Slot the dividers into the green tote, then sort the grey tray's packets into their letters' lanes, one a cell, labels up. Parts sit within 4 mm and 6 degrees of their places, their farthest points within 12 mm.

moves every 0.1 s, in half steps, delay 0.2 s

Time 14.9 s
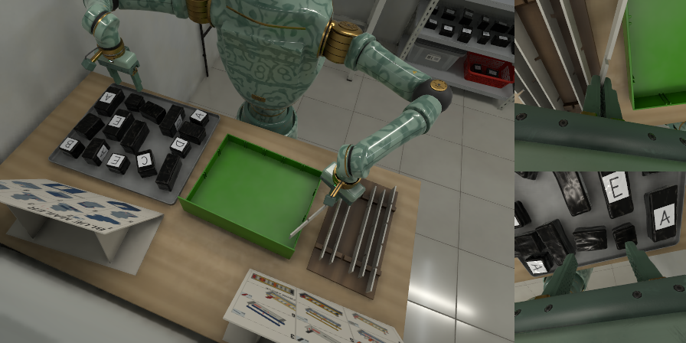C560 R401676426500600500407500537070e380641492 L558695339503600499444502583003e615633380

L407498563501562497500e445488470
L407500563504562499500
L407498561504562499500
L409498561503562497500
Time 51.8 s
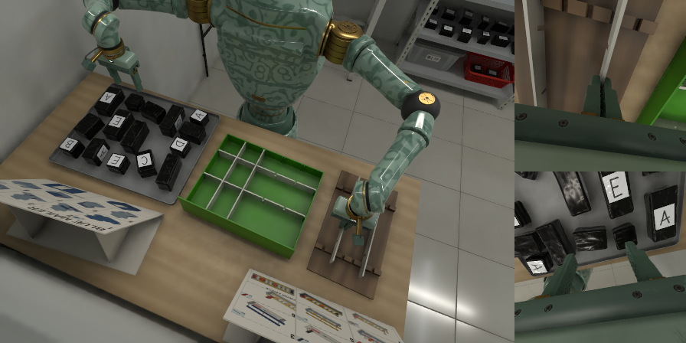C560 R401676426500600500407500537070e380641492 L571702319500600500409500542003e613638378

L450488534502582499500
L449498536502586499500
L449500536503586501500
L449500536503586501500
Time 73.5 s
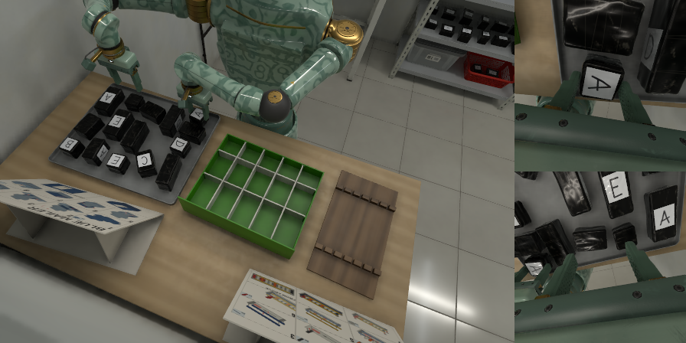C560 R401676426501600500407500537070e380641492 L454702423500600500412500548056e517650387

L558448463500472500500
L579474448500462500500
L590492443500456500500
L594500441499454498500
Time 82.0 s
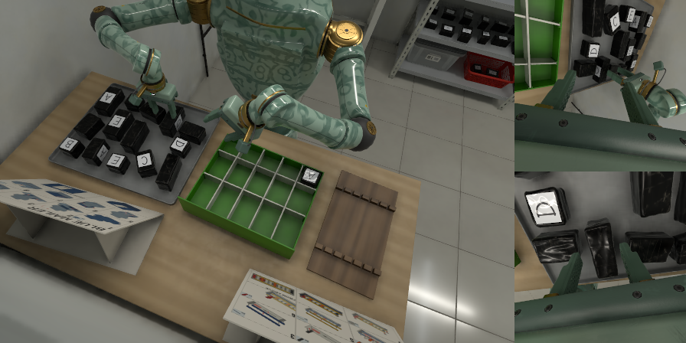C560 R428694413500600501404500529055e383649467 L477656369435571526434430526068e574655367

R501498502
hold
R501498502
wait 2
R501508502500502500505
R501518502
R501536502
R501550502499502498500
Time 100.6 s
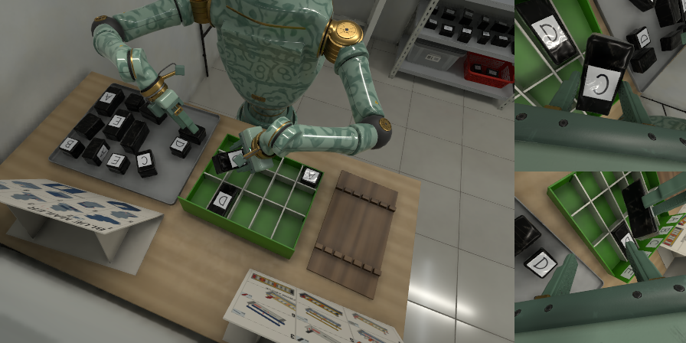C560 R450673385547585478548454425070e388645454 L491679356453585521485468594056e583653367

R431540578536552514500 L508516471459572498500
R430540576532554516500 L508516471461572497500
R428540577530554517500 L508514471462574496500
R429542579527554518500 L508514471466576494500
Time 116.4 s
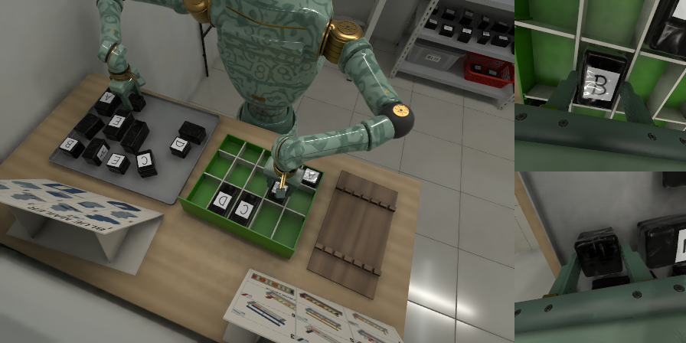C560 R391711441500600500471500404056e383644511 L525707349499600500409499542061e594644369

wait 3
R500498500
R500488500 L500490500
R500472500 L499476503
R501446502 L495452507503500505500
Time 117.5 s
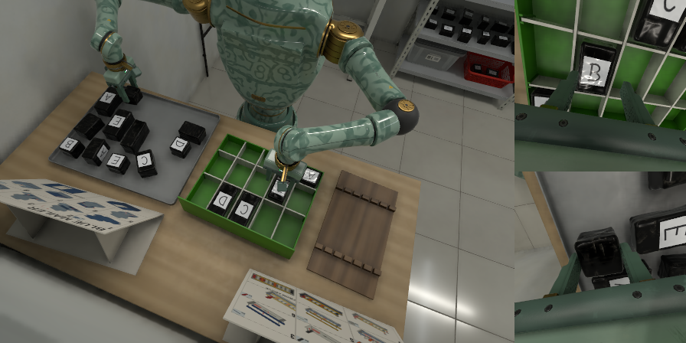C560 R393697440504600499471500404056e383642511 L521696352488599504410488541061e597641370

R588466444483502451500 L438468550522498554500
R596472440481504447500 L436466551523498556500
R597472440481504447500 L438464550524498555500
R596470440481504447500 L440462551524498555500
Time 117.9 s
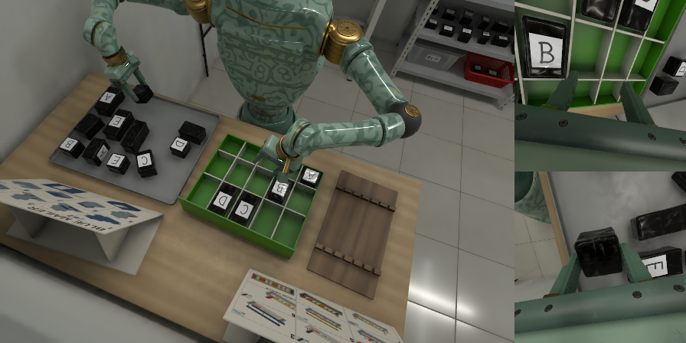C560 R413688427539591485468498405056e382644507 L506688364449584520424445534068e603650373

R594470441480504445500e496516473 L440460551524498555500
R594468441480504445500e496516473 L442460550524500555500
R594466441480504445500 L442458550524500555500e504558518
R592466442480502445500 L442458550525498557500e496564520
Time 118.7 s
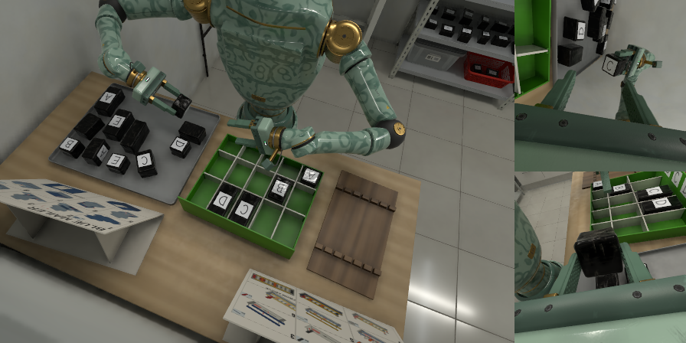C560 R451674402588532465464498407056e381657491 L483671383409516537485401506068e603674380

R571472454485502454500 L480482519510500524500
R551478467490502465500 L491490509
R530488479494502478500
R515494490497502490500
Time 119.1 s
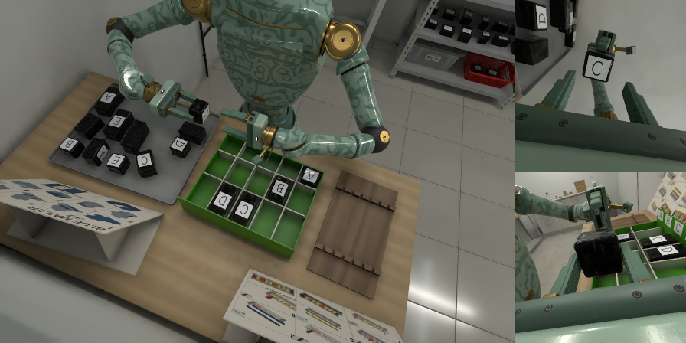C560 R463669394593505463463500407056e385671481 L480668386407501538499400501068e599684384

R505498497498502496500
hold
R501500502
hold
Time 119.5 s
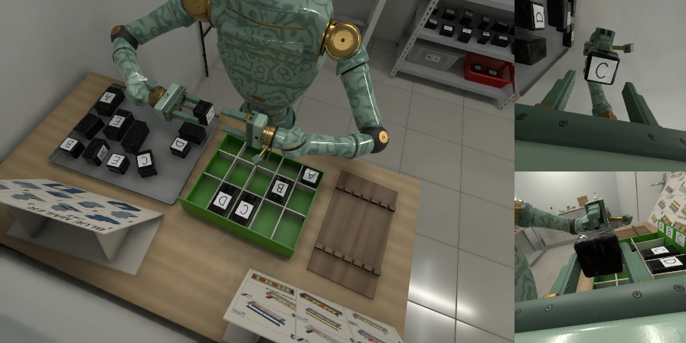C560 R465668393593500462462500407056e387673480 L480667386407501538499400501068e599684384

hold
L491498504
L478496510
L462496514
L453496518
L459498516
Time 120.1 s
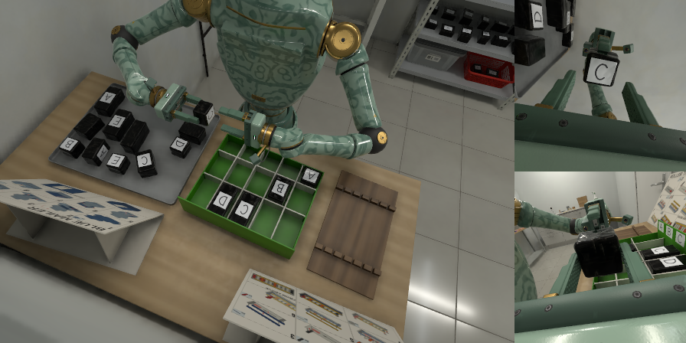C560 R465668393593500462462500407056e387673480 L477667388407501538499400501068e595684382

L470498512501498502497
hold
L497498504500500500500
L501498502499500498497
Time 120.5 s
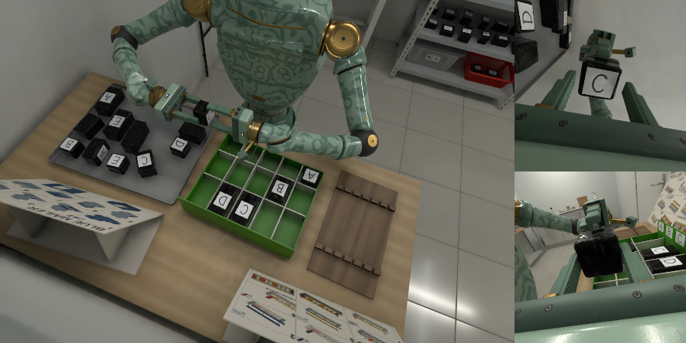C560 R465668393593500463463500407056e387673480 L469667390407500537500400500065e590684381

L501500502500500500500
L501500502500500500497
hold
L501498502500500500497
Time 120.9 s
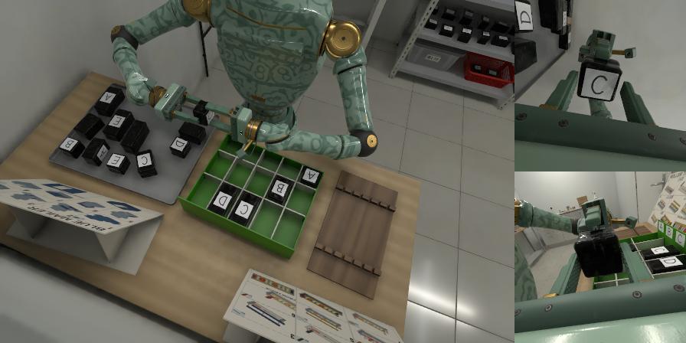C560 R465668393593500463463500407056e387673480 L469667391407500537500400500059e590684380

hold
L500498500500500500497
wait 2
L501498502
hold
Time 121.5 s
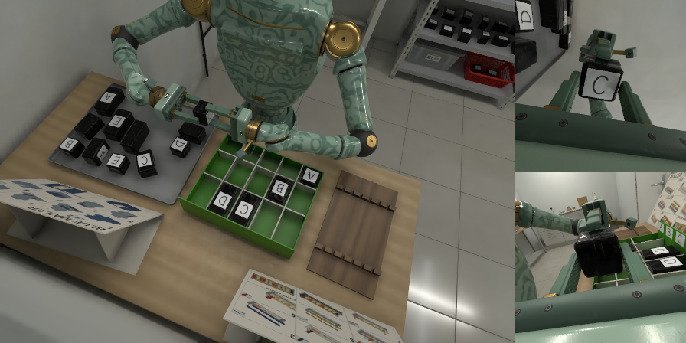C560 R465668393593500463463500407056e387673480 L469667391407501537499400500056e589684380

R501500502
hold
hold
hold
R501500502500500500516
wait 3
R498498501 L503498501
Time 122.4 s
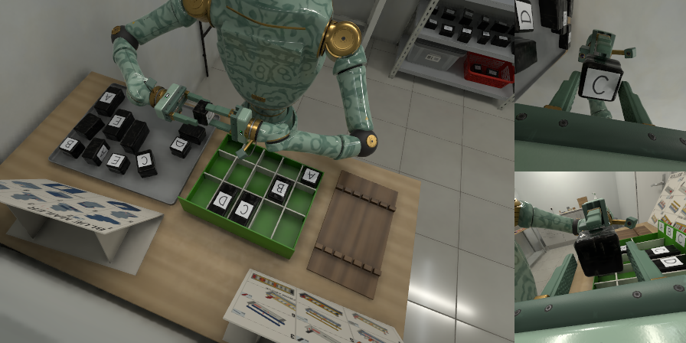C560 R465669393593500463463500407072e387674480 L469667391407501537499400500056e590684380

R489498505 L512498497
R476500510e492484515 L524500490499500498500
R453502518501500502500e488476530 L538508486494500487500
R433502521506500504500 L548516485488500475500
R420512510524502513500 L551524486484502463500
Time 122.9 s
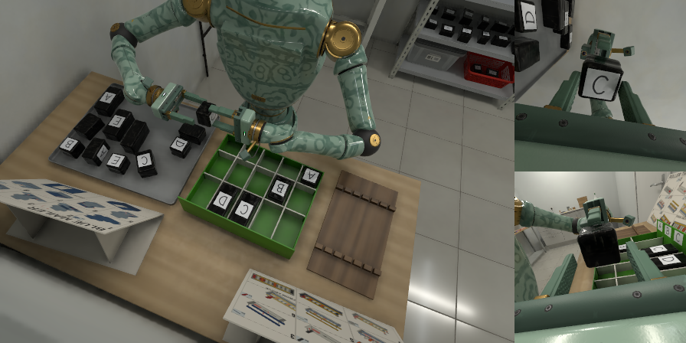C560 R458669396593501462462501407072e385671483 L475668388407507537493400503056e594682380

R416522492542506522497 L549532487480502454500
R414528479552508526500 L548534485477500449500
R416530478556512528497 L551534486477500449500
R416530478554514529500 L553532486477502449500
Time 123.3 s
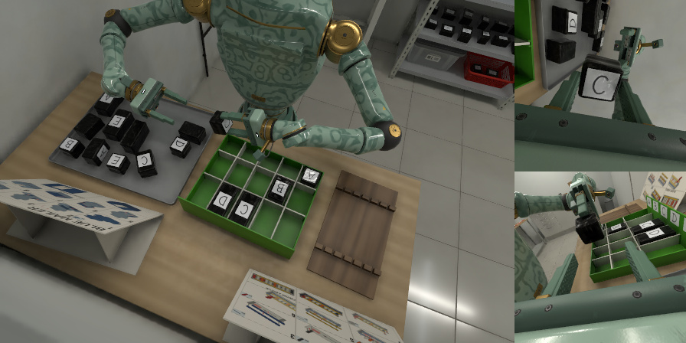C560 R440673394589526462457523413065e382661486 L485675386416543534461409517056e602665376

R416528478552516530497 L553530486477502449500
R416528478552520530500 L553530485479502448500
R416528478551524531497 L553530486479502448500
R414528479547526533500 L554528487477502449500
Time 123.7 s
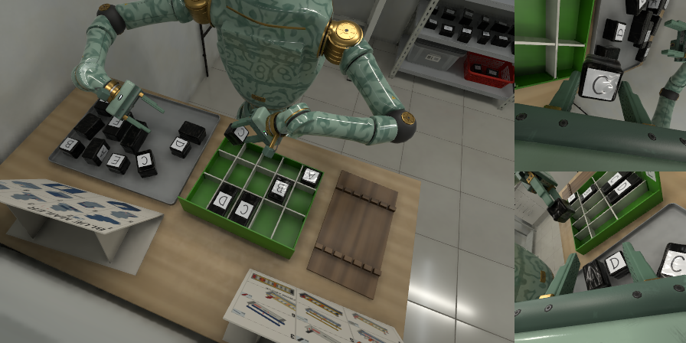C560 R422680389576557468439543433059e381654480 L496682382438575525432434530056e602652373

R414526479545528534500 L556526486477502449500
R413526480543532535500 L556524486479502448500
R413524480540534536500 L556522486479504448500
R413524480538536537500 L551520486481504451500
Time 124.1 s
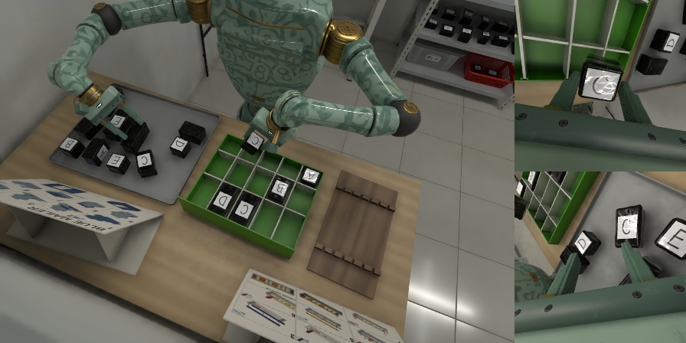C560 R403685385553581477418544464059e382648470 L508688379471595512413469538056e597641370

R413522480534536539500 L546518489484502457500
R411522481531538541500 L534512492487502469500
R411522481528538540500 L522506496492502479500
R418520482525536537500 L511502499
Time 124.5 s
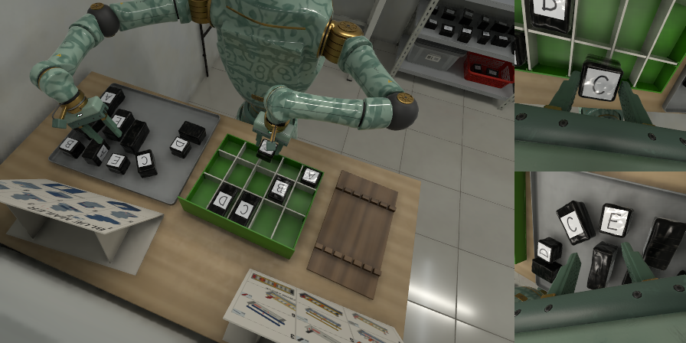C560 R384690381525596488403524498059e386642459 L517691376497600501409497542056e591633369

R428516484521532534500 L503500501498502496500
R450510489515524526500
R470506492509514518500 L499500503500500500500
R488504497504506509500
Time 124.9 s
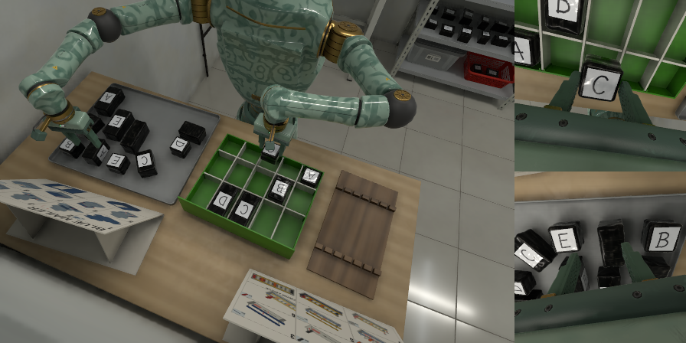C560 R370693379503600499402503521059e391639448 L517691376501600500409501542056e589632368

R497502499
R500500500
hold
R502502499
R502508499 L503508501
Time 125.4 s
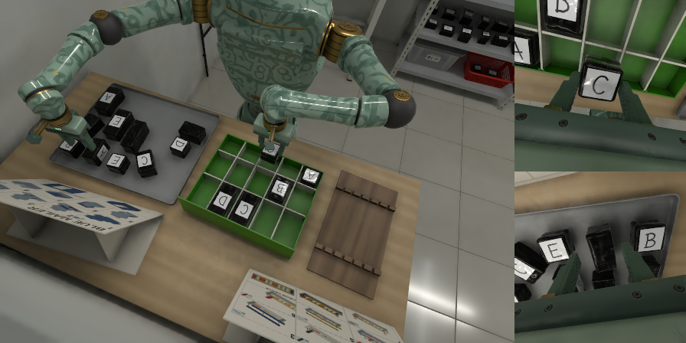C560 R369694378501600501403500523059e393639446 L517691376500600500409500542056e589632368

R501516502498498501500 L503520501
R501534502 L503536501499500503500
R500548500500496500500 L501548502
R502550499 L500552500e501522497
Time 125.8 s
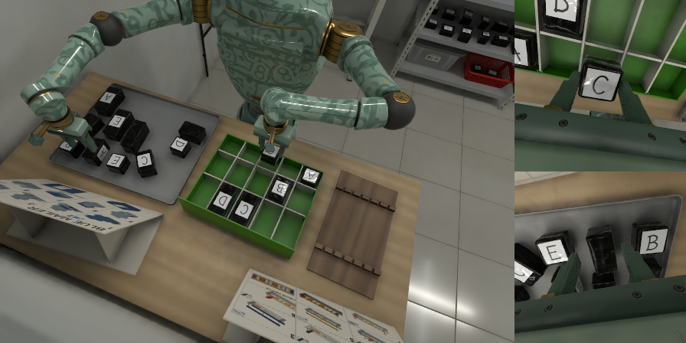C560 R369697378500600500402500522059e392641446 L517696376500600500409500542056e590634368

R502544499 L500550500
R501534502 L501536502
R501522502500500500497 L504524503500500500505
R500510500
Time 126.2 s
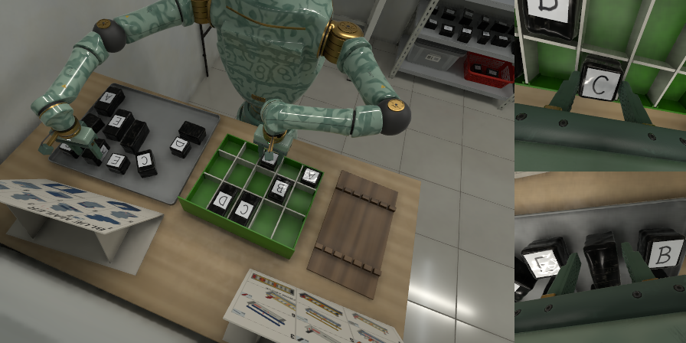C560 R369708378500600501402500521059e393646445 L517707376499600500409499542057e589639368

R500502500498500501497 L500502500
hold
R501498502500500500497
hold
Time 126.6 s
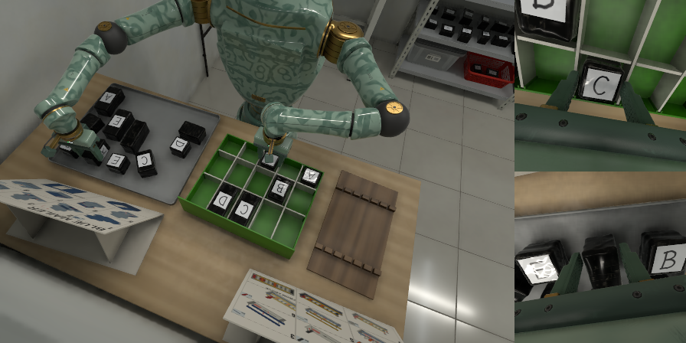C560 R369709378500600500402500521053e393647446 L517707376499600500409499542061e589640368

R502498499500500500497
hold
R501500502500500500497
hold
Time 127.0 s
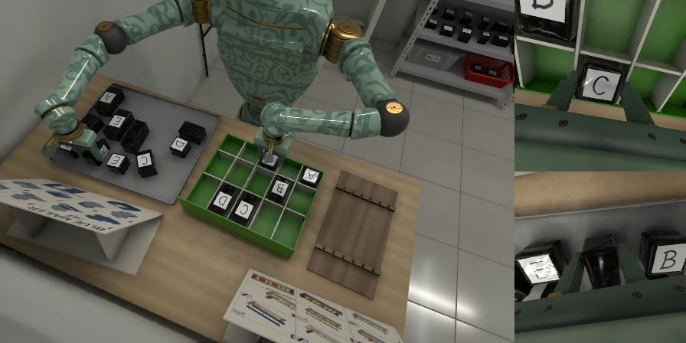C560 R369709378500600500402500521046e393647445 L517707376499600500409499542061e589640368

R501500502500500500497
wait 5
R500498500 L501498502
R500486500 L501490502
R500470500 L500476500
R499442503 L497456499501498502500
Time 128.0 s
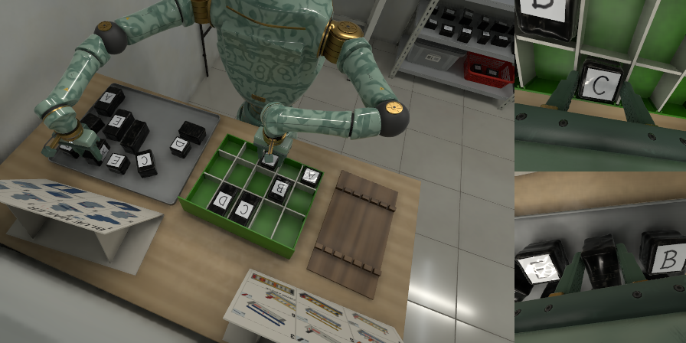C560 R369707378500600500402500521046e393646445 L518706376499600500409499542061e589640368

R505420502 L490438498501498506500
R534420497497502495500 L471426490508498521500
R567434492496504487500 L448418481515498535507
R592456489495504480500 L434416474519498544500
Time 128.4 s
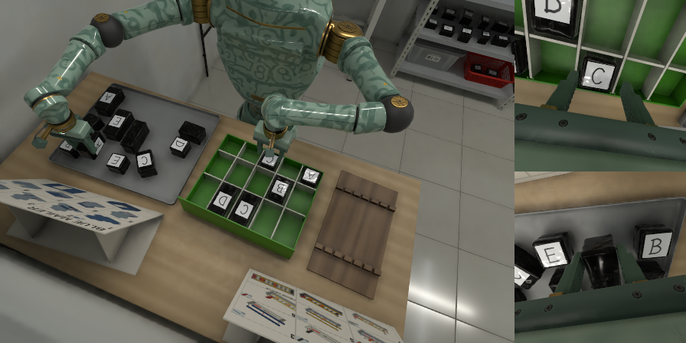C560 R372694378501600499402502521046e392639447 L515695375493600502409492541061e591635368

R607472486493504477500 L430416474521498548500
R614478487492506475500 L427414473522496549500
R616478486492506475500 L431414473521496548500
R616478486490506476500 L437418475519498544500
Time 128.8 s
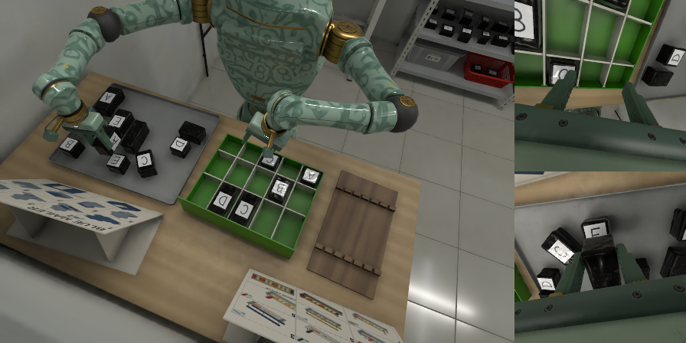C560 R396686374518598493405519525046e391638449 L498675369457589517418453534068e593638369

R617478485490504476500 L442428477517498540500
R616478486492504475500 L457448485512498530500
R616478486494504474500 L473468491507498519500
R616478486494506474500 L489484496504498509500
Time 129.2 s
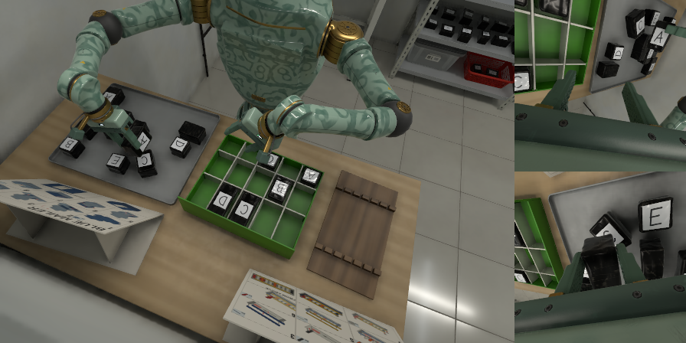C560 R417682371532594487410534526046e391642448 L489662365438574525431433528068e591642368

R617476485492506475500 L496494500502500504500
R615476485492504475500
R615476485494504474500
R614476487494504474500
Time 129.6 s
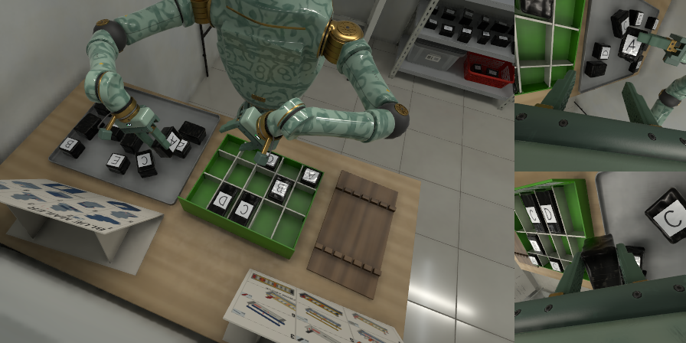C560 R443677368548586481419552527046e394647444 L487660364435571526434430526068e590642368

R614474487492504475500
R608476488492504475500
R595478490494504478500
R570484493497504484500
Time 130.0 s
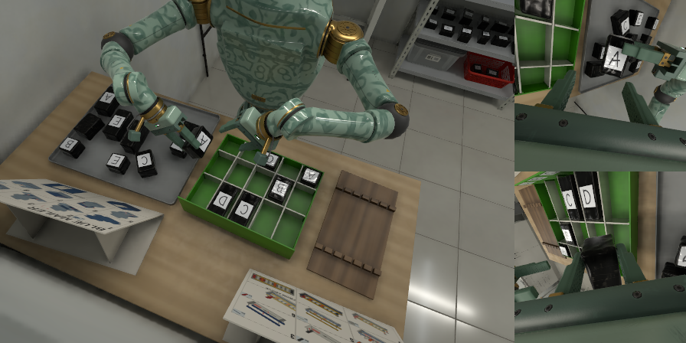C560 R466673365561575476430566527046e399653438 L487660364435571526434430526068e590642368

R544488494497502488500
R520496499
hold
R501498502
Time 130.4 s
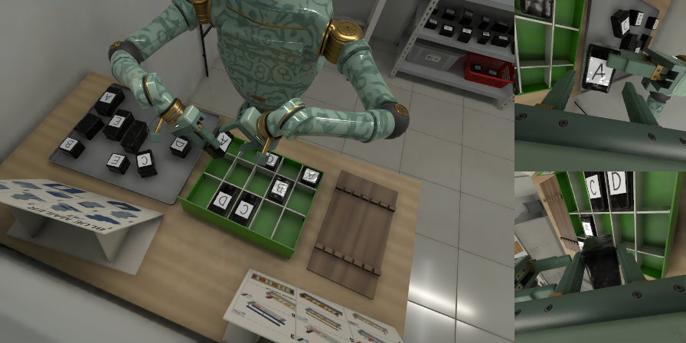C560 R474671364566571474434571526046e402656435 L487660364435571526434430526068e590642368

hold
L501500502
L495506504
L489514510
L478526515
L471534518
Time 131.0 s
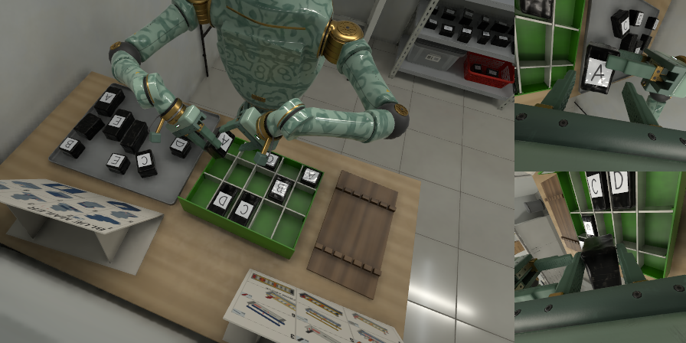C560 R474671364566571474434571526046e402656435 L486662365435571526434430526068e589643368

L475532517
L481520511
L491508504
hold
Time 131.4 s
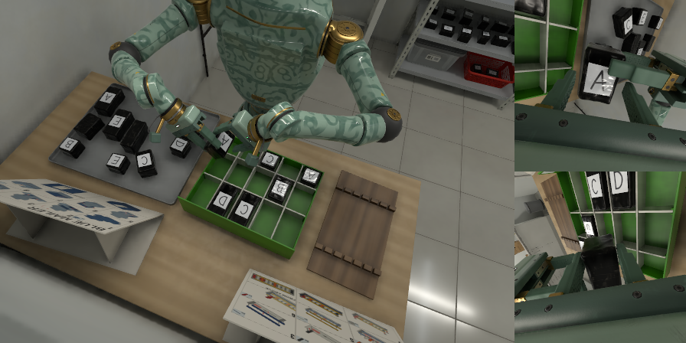C560 R474671364566571474434571526046e402656435 L481668368435571526434430526068e586646367

hold
L501500502500500500497
hold
L501498502500500500497
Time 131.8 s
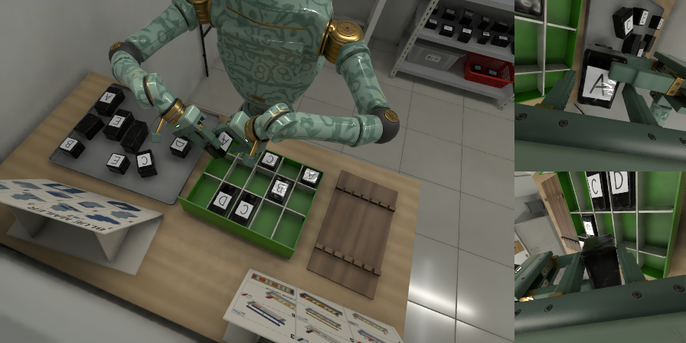C560 R474671364566571474434571526046e402656435 L480668368435571526434430526068e586647367

hold
L501498502500500500497
hold
L501500502500500500497
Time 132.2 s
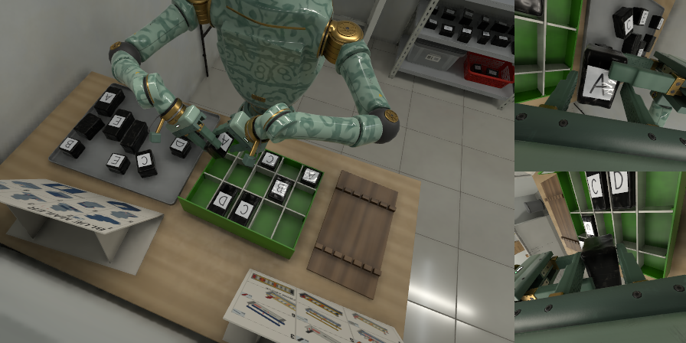C560 R474671364566571474434571526046e402656435 L481668368435571526434430526059e586647367

hold
L500498500500500500497
hold
hold
hold
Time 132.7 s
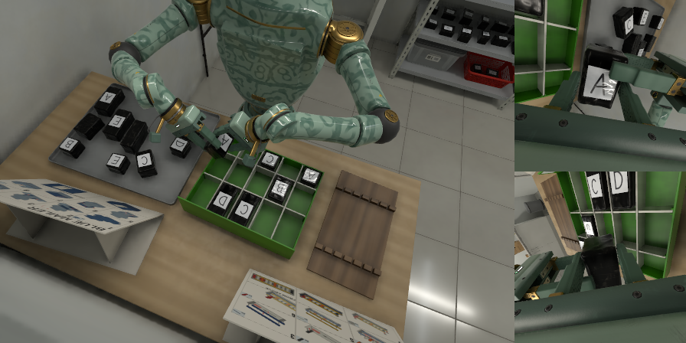C560 R474671364566571474434571526046e402656435 L481668368435571527434430526056e586647367

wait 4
R501498502500500500516
hold
hold
hold
L501500502
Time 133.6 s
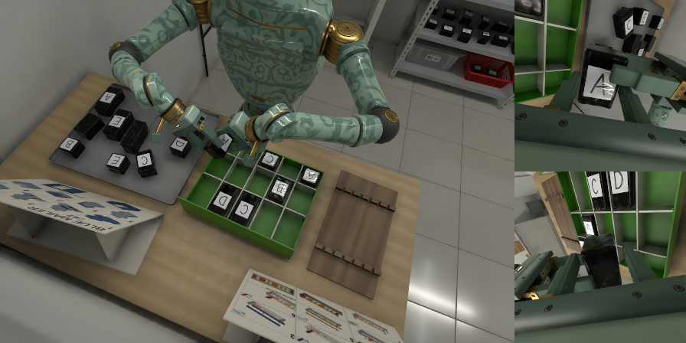C560 R474671364566571474434571527062e402656435 L480668368435571527434430526056e586647367

R493490503 L509506500
R480480510 L518514496
R460464517501500502500 L538524486497500495500
R439460525503500505500 L558532477493502486500
R418490533506498517500 L578534469489502477500
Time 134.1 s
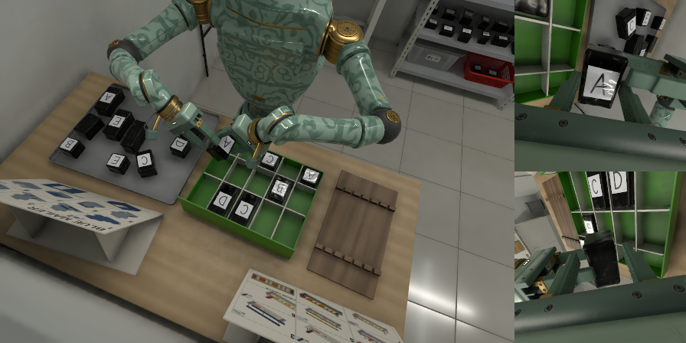C560 R469667365565571474434570527062e400654437 L484672366436572526433431527056e589648368

R403526538509496527497 L591534463487502469500
R397546541511496532500 L598534459485502465500
R396550542512496534500 L600532458484502463500
R397548541510496535500 L598530459484502463500
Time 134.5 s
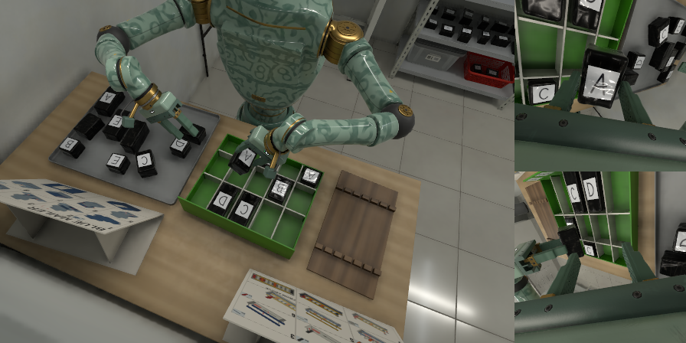C560 R448671374551583480422555529059e393648446 L505680357455587518420451534056e597643370

R397548541510496535500 L598528459484504461500e523464511
R396548542512496534500 L600528458484504461500e521464512
R396548542512496534500 L598526459484502463500
R396546542512496534500 L591524463486502467500
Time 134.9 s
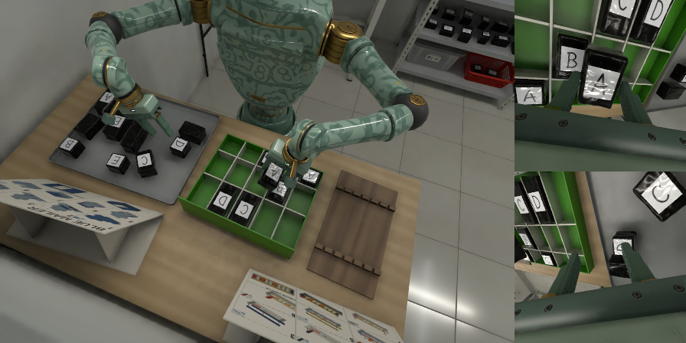C560 R429680381533593487412536530059e388643454 L523686350477597510412475540056e603636373

R397546541512496534500 L579522466488502470500
R401542539511496532500 L557516475491502478500
R412538534511498528500 L537508484493502486500
R434526525509498522500 L517502494497500493500
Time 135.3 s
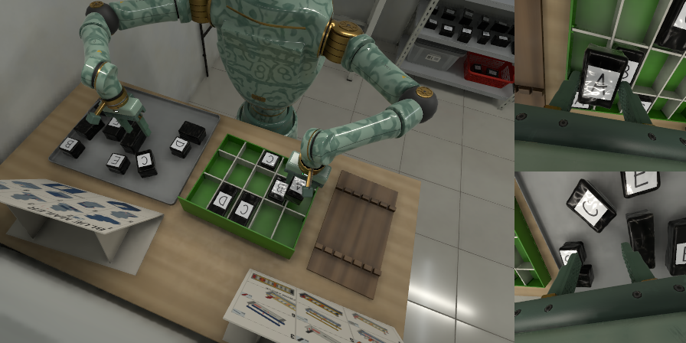C560 R405690391509600497405510529059e385641461 L540691342498600501409498542056e606634374

R460516517505498515500
R482508509 L500498500
hold
hold
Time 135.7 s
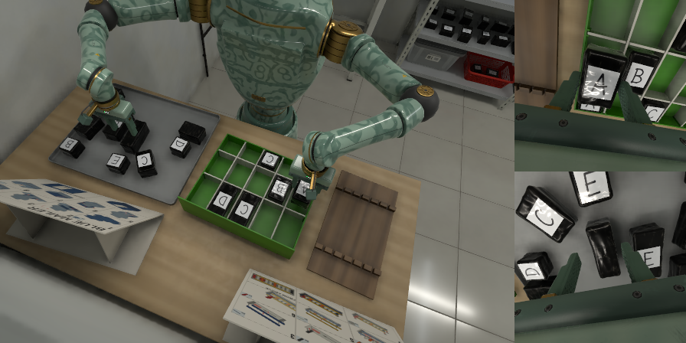C560 R398693394501600500404501529059e384640464 L541691342500600500409500542056e606633375

hold
R500506500 L500508500
R501518502 L498518501499500503500
R503534501500498500500 L501534502
R504546503 L501546502
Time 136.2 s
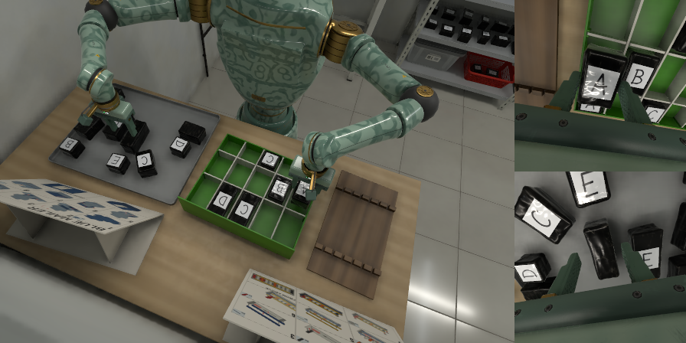C560 R398695394500600500404500529059e384641464 L541693341500600500409500542056e606634374

R503550501500498500500 L501552502
R501546502 L501548502
R501534502 L501536502
R503522501498500501497 L501522502498500501505
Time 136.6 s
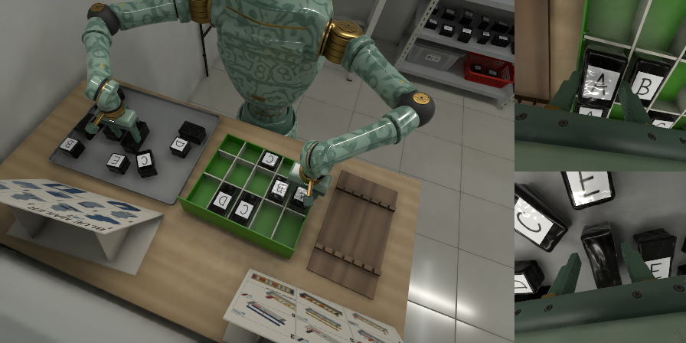C560 R398705394500600501404500527059e384646463 L541704342499600500409499542056e606639374

R503510501 L500510500
R501504502500500500497
hold
R500500500500500500497
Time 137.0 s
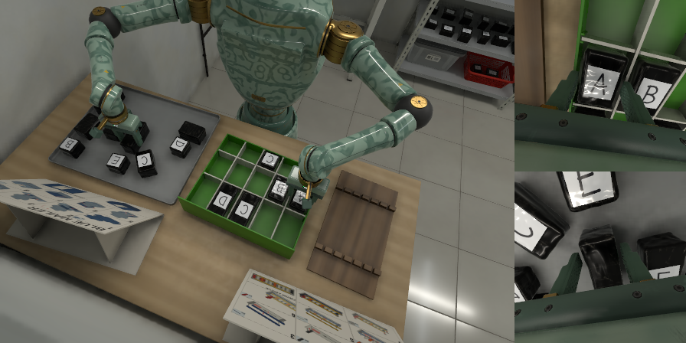C560 R398709394500600500404500527053e384647464 L541707342499600499409499542061e606641374

hold
R500498500500500500497
hold
R501498502500500500497
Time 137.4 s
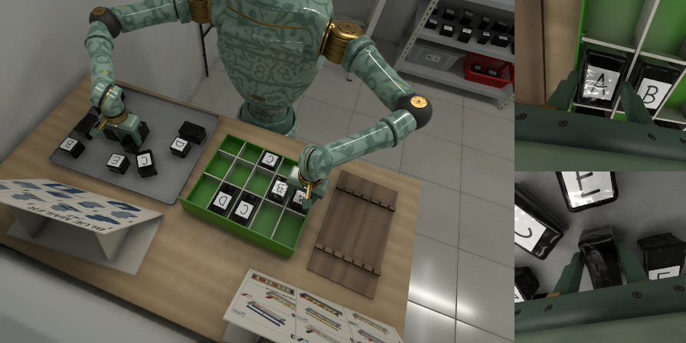C560 R398709394500600500404500527047e384647463 L541707342499600499409500542061e606641374

hold
R500498500500500500497
hold
hold
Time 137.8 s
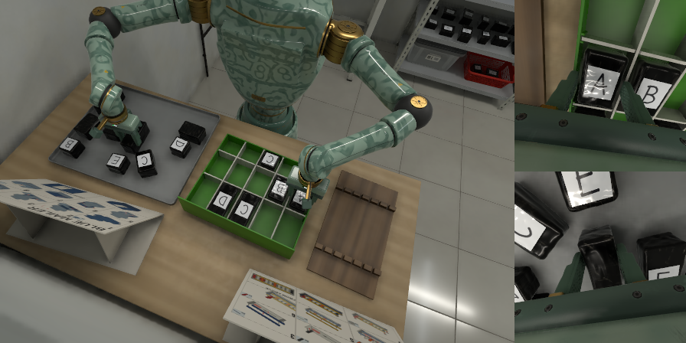C560 R398709394500600500404500527046e384647463 L541707342499600499409500542061e606641374

hold
R501496502 L500498500
R501486502 L500490500
R501472502 L499478503
R500446500 L497458504501500502500
R504424500500496500500 L489444505502500504500
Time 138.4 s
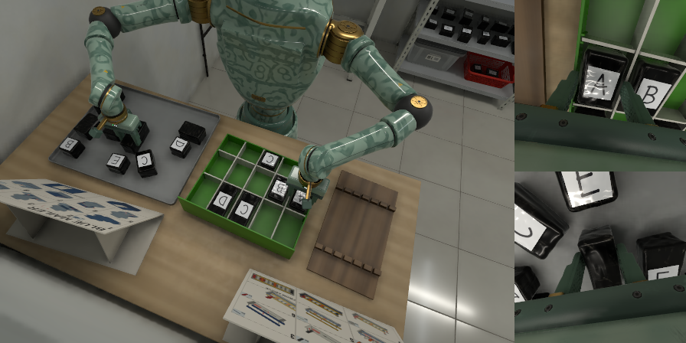C560 R398706394500600500404500527046e384646464 L541705342499600499409499542061e606640374

R521420497496478495500 L463436516506498513500
R539434492494456492500 L434438530511498523507
R555456489490438489500 L416440538512498530500
R566472486489428486500 L412444538513498531500
